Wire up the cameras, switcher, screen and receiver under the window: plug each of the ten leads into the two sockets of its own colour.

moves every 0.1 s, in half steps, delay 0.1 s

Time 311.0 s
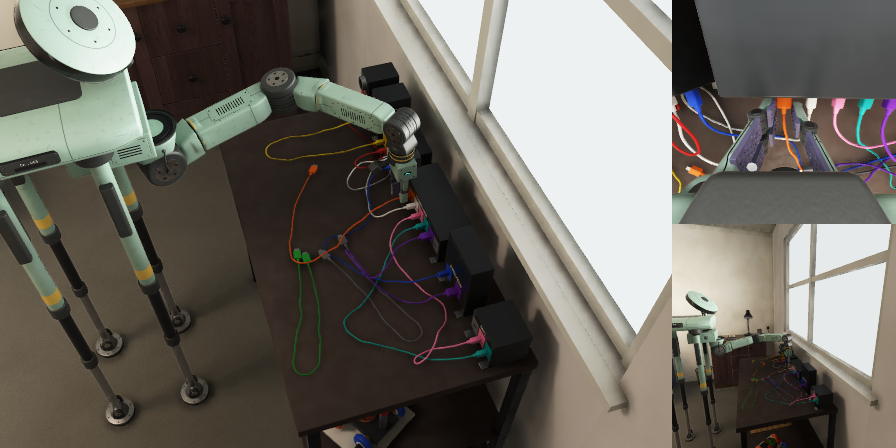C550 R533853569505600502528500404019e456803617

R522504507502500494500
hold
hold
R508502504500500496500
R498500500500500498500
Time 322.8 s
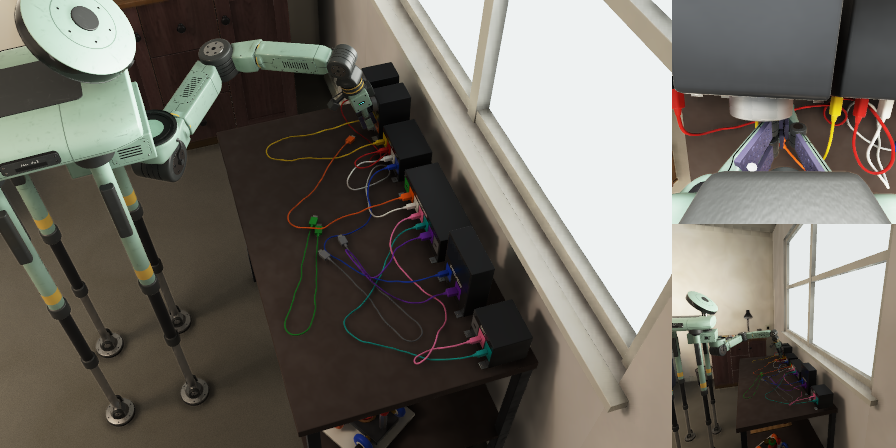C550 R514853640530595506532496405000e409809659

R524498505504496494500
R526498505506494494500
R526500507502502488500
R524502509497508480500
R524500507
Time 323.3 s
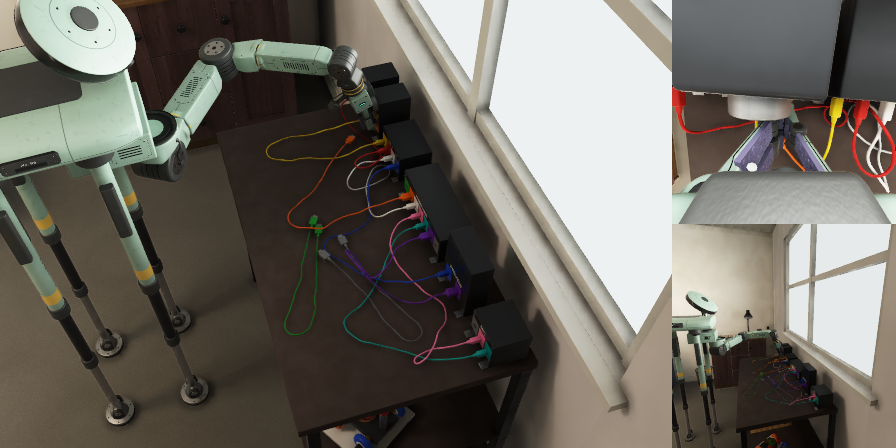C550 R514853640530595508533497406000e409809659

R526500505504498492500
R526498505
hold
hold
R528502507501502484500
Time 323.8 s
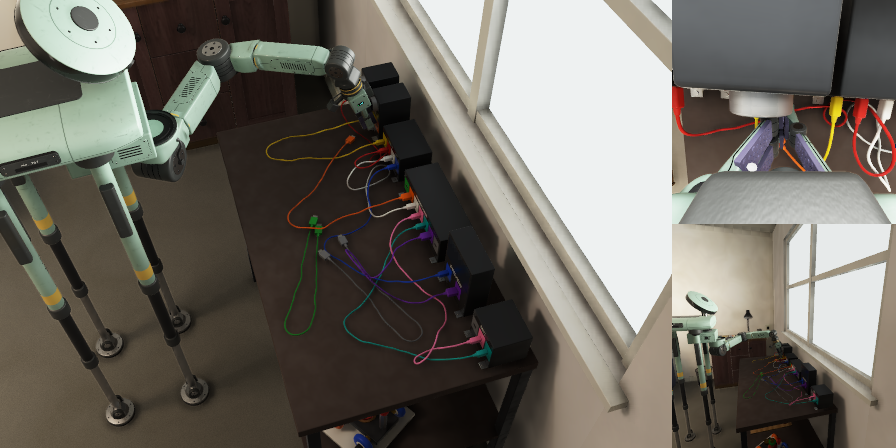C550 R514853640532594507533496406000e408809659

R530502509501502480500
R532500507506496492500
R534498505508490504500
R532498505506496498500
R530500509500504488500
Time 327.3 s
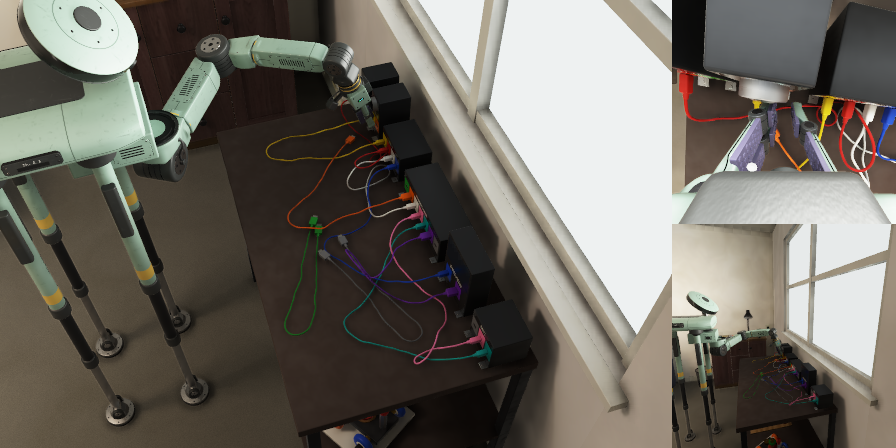C550 R511846638532594512546496411023e408805659

R447504476499438514500
R457520480496444512500
R468522489498462508500
R478522493498484504500
R488514496
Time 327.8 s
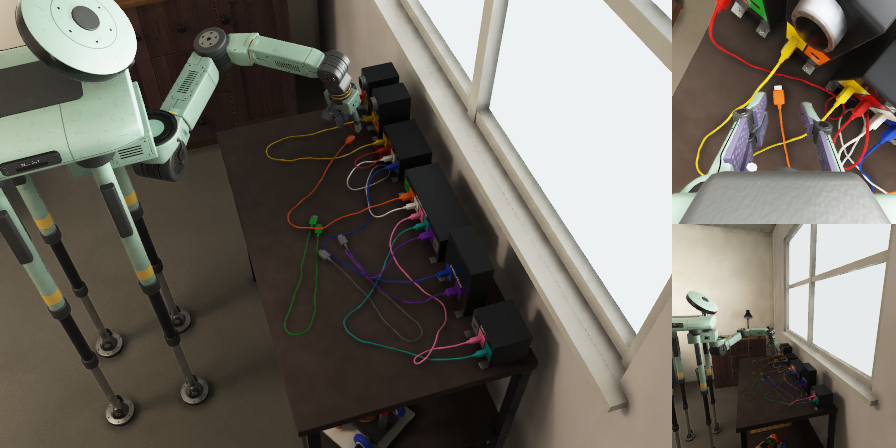C550 R499848633516596521580500440043e408799657

hold
R500500500
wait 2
R500506502496498504488
R500516504490494506500
R498532506486492511500
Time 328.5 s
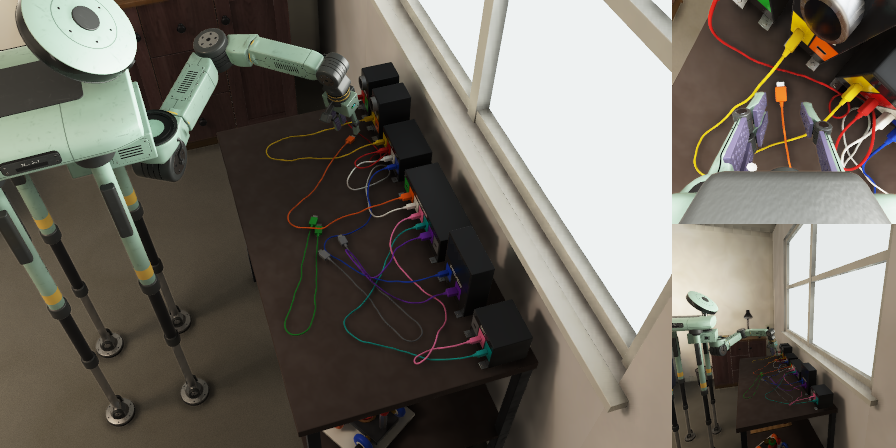C550 R498849633514597520581500441043e408800658

R498542508482492513500
R500546504488494508500
R500544502496498502500
R500532500
R500518502
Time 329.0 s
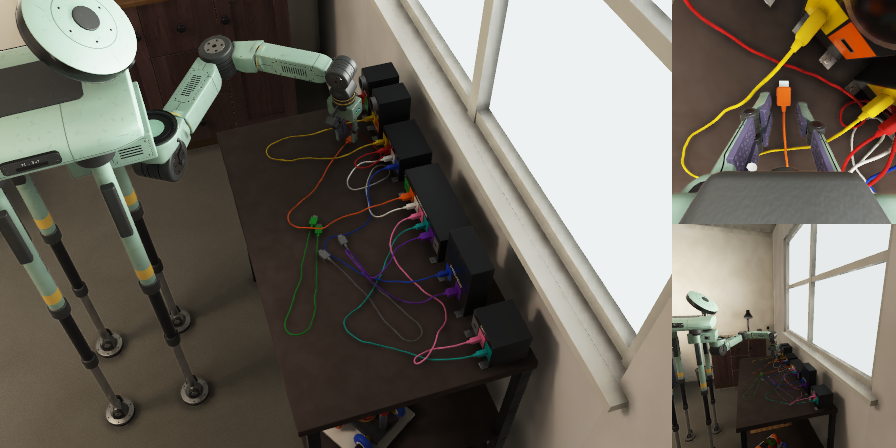C550 R498860634506599510584501446031e410806658

R500508500
hold
hold
R500500500500500500468
R500502500
hold
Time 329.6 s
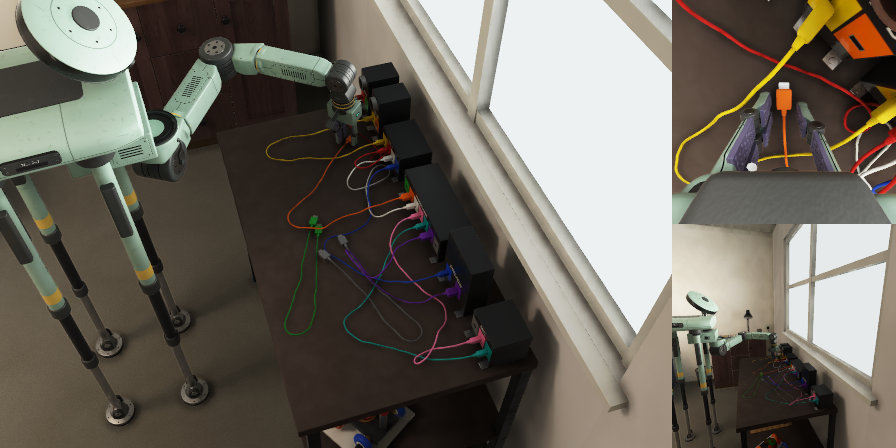C550 R498862634506599510584500445031e409808659

hold
hold
hold
hold
hold
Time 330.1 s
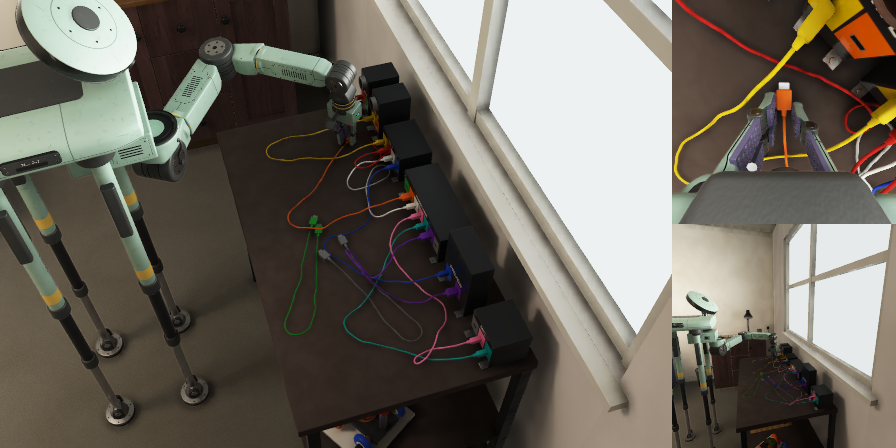C550 R498863634506599510584500445019e409808659

hold
hold
R500482500
R500462500500502500500
R498444502502518498500
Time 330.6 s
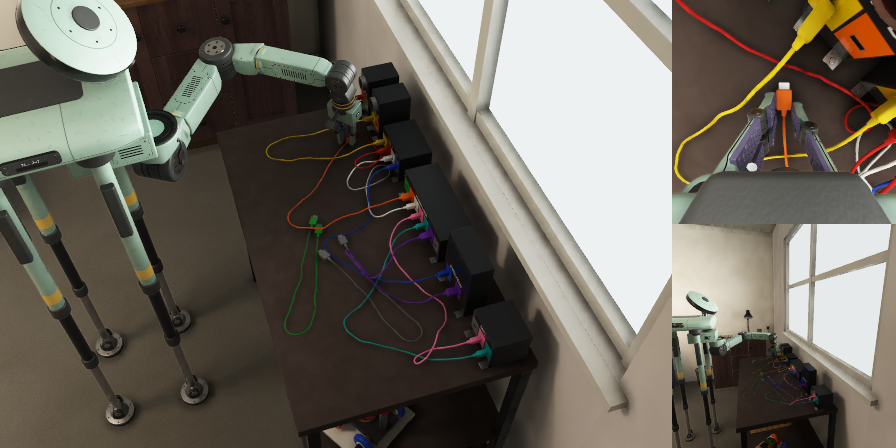C550 R498861634506599510584500445019e409807659

R494438504502536498500
R494442506504552498500
R498456508504562496500
R510474508504566496500
R524496505502562496500
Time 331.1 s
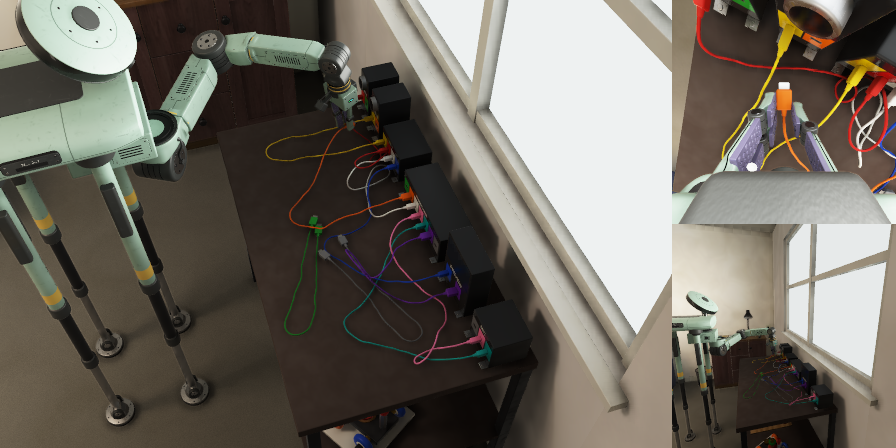C550 R497847636512599509559500420019e406802659

R542518508502546496500
R551534512502528498500
R542534510
R526524507
R512510504
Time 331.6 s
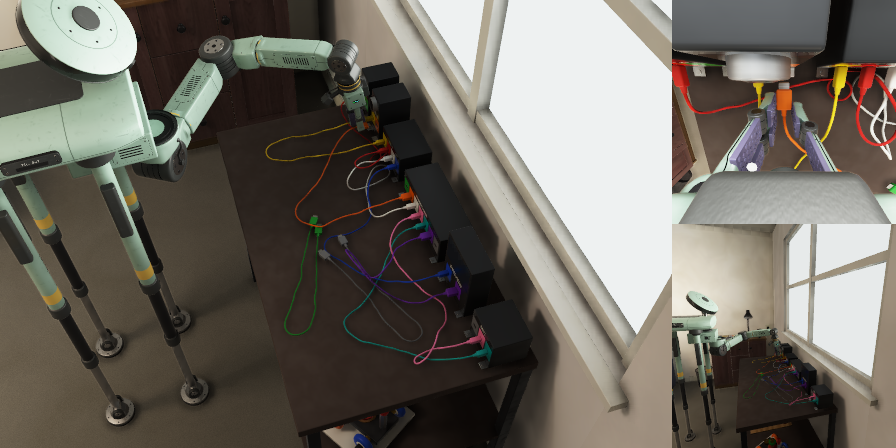C550 R507851638516598505527501404019e411806658

R506504502500500498500
hold
hold
hold
hold
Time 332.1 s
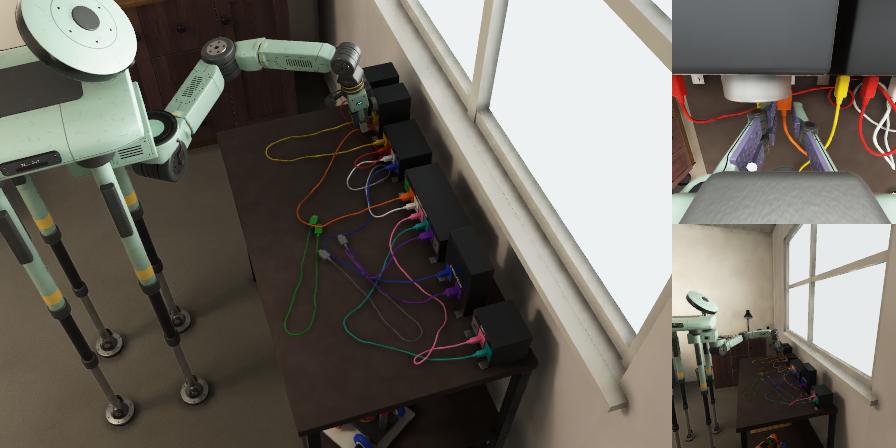C550 R509853639518598506528501404019e412807658

hold
R498498500
hold
hold
hold
R508500500
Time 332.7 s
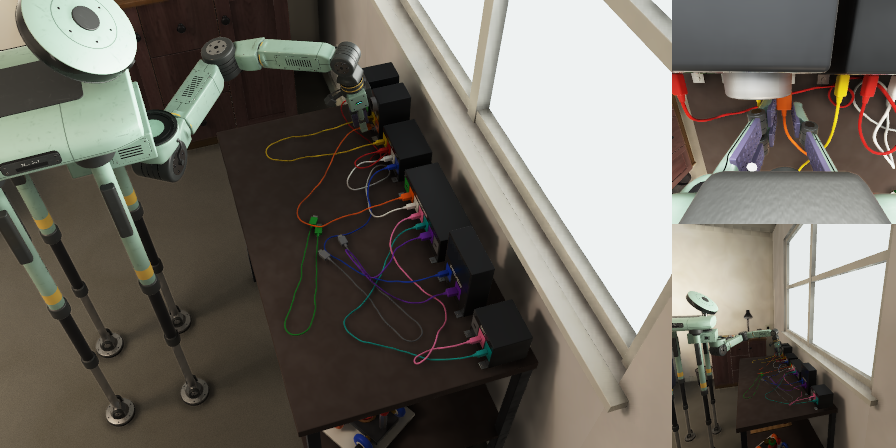C550 R508853639517598506528501404019e411807658

R516498501
R518500503
R516500505502500498500
R514502505
R516504505500500496500
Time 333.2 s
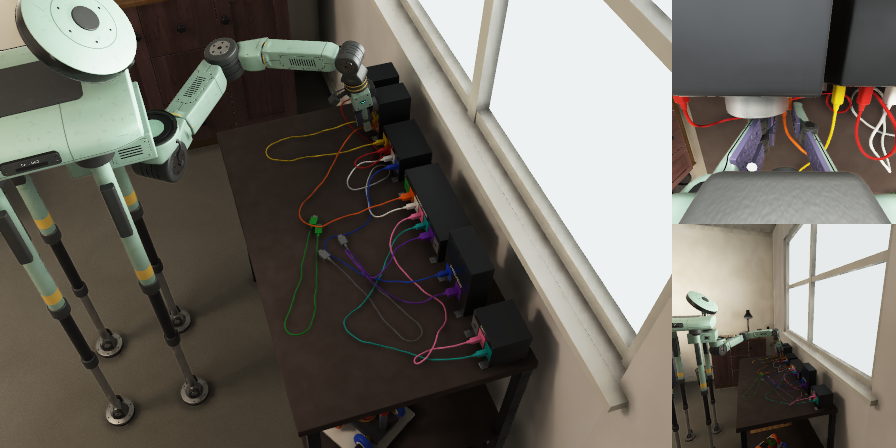C550 R511852639517598506528501404019e414807656

R520504507500502490500
R522506507501502486500
R526504507504498492500
R524504505504496500500
R522504507502500498500
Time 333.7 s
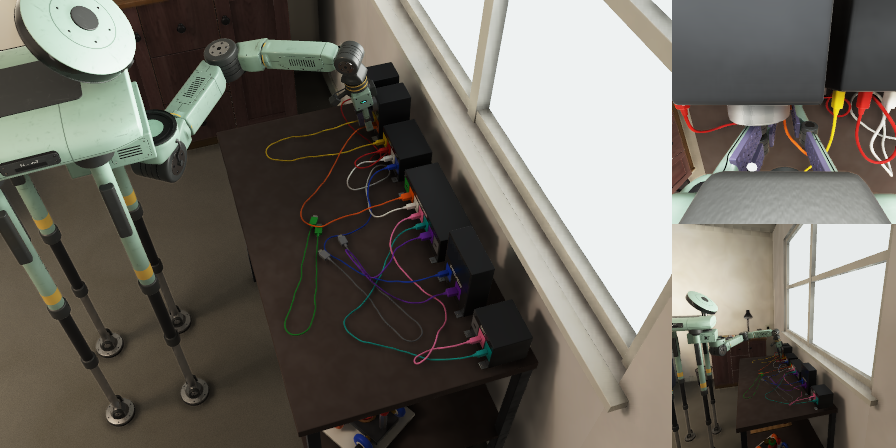C550 R513853640520598506527500404019e414807657

R522504507502504494500
hold
R522504505502500496500
hold
hold
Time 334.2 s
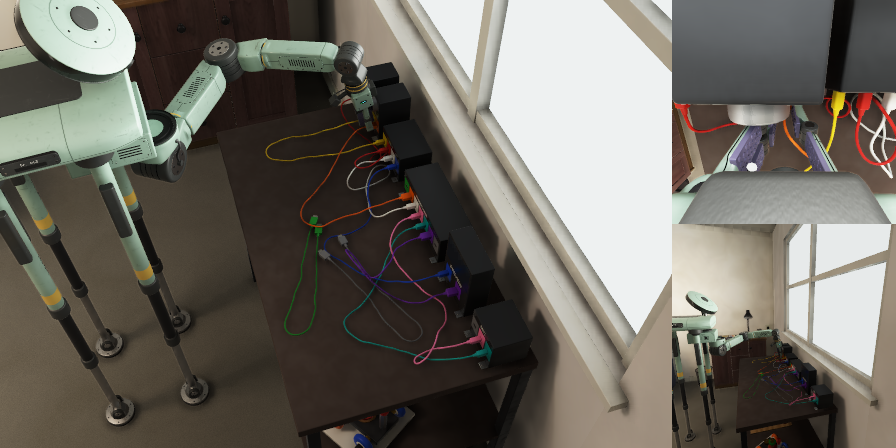C550 R513853640521598506528500404019e414807657

hold
R510502504502500500500
R500500500500500500500
R498500500
R498500500
hold
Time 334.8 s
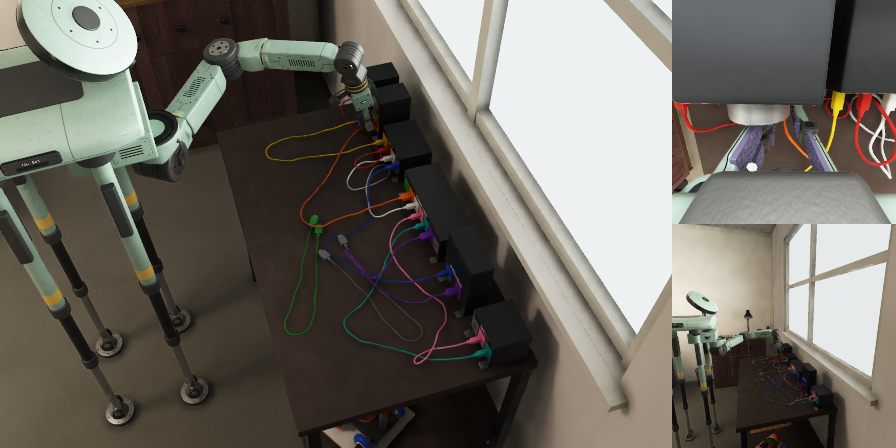C550 R513853640521598506528500404019e413807657

hold
hold
R498500500500500502510
R498500500500500502506
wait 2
R500498500
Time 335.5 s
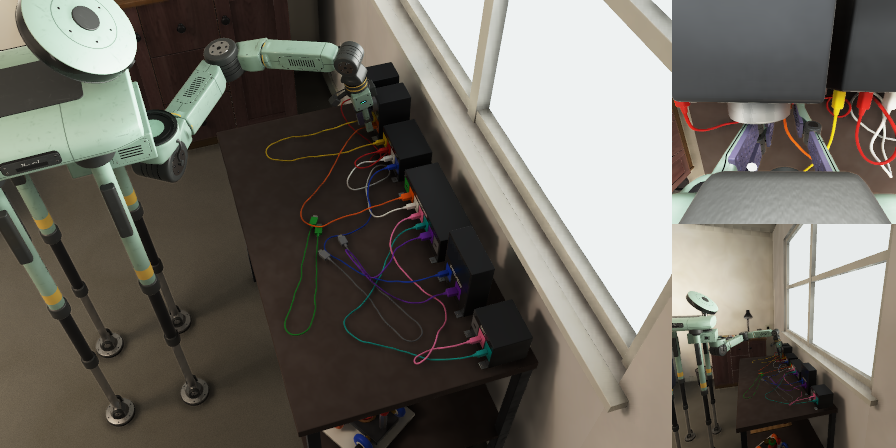C550 R512853640520598506528500404025e413807657

R498492498
R494484494
R475468475500498500500e490488502
R456458450500492502500e480482505
R441472424498474504500
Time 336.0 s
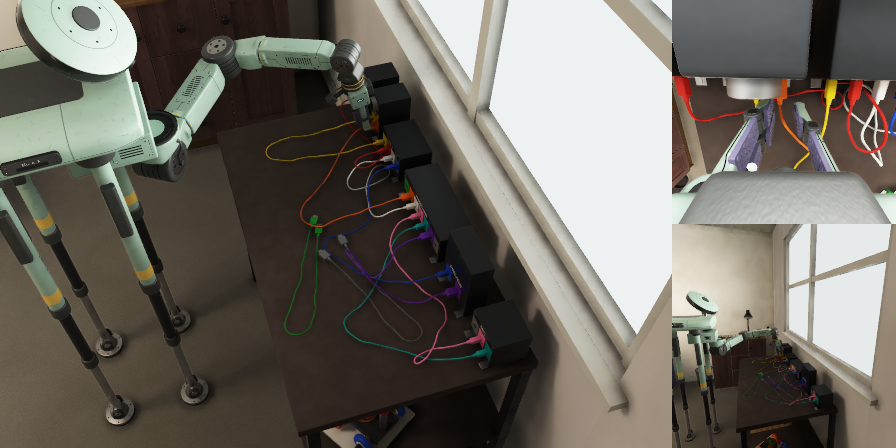C550 R509848636520598506529500404025e412806657

R436494406496458508519
R434508396494448510500
R436510398494444510500
R436510398492444508500
R436510398492444508500
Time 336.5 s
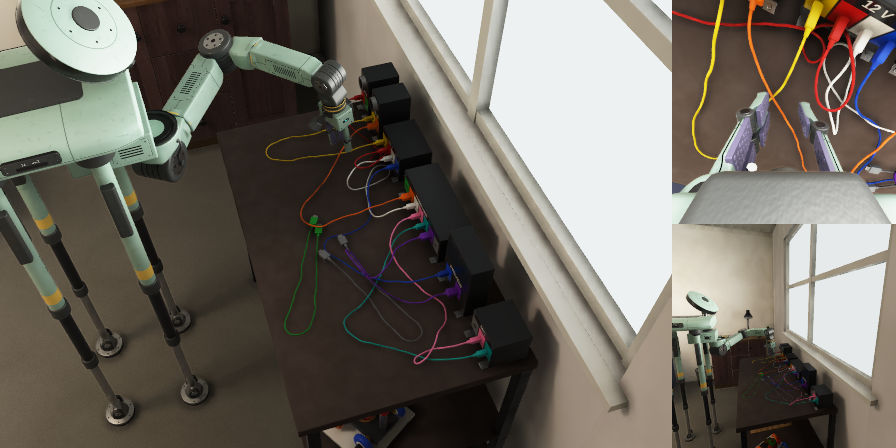C550 R492847611511599509566500424042e412800656

R438508402490444508500
R438510400488442508500
R440510404488444506500
R438510404490444506500
R441508412490454504500
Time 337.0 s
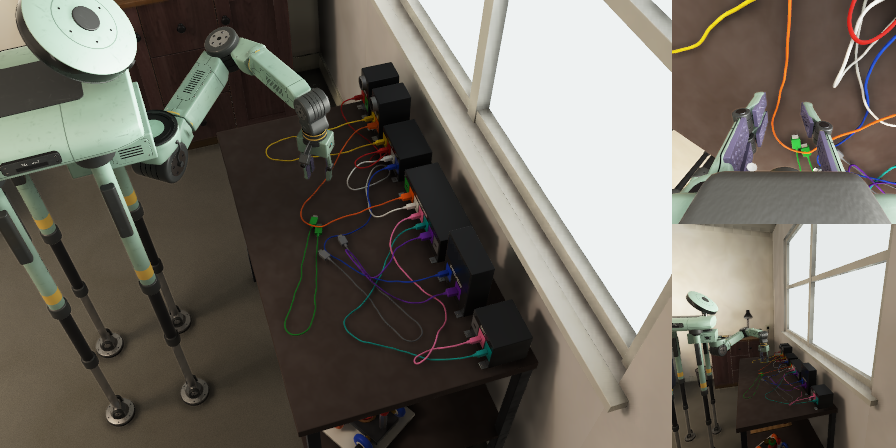C550 R476849585502600504594500467044e417795652

R447506424492466502500
R460506442494480500500
R475504463
R487502482
hold
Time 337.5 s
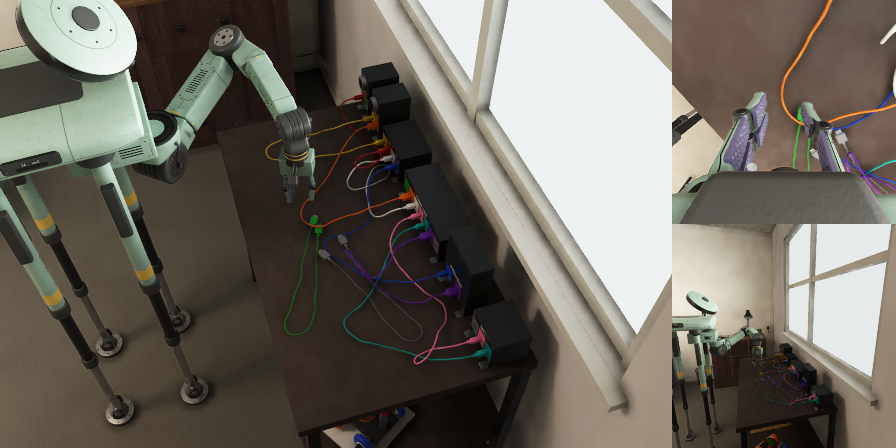C550 R465851569500600500599500487044e421791649

hold
hold
hold
R500522502500500502470
R498544502
R498556502500498500500
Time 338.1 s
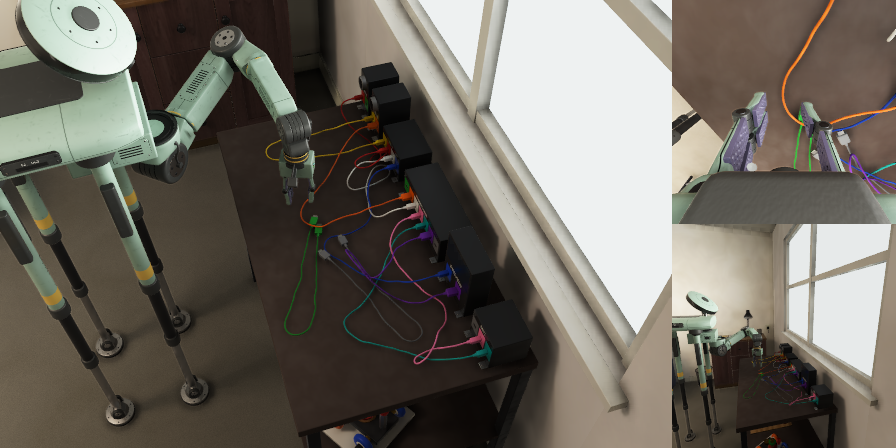C550 R465854569499600500599501487043e422792649

R498554502
R500540500
R500526500
R500512500
hold
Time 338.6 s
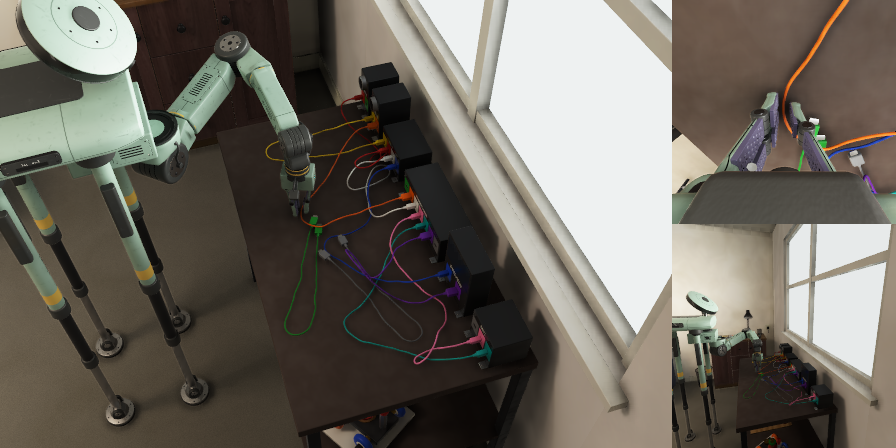C550 R465865570500600500599500488014e423797649

hold
R500500500500500500486
hold
hold
hold
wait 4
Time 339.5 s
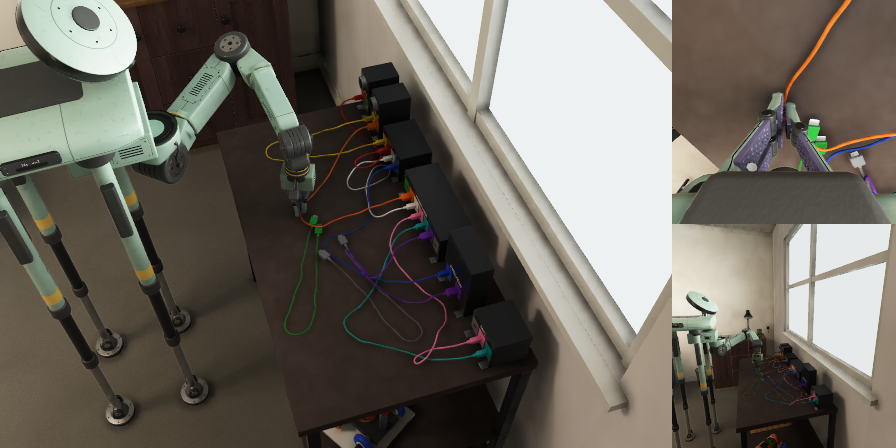C550 R465865570500600500599500488001e423797650

hold
hold
hold
hold
R500488500
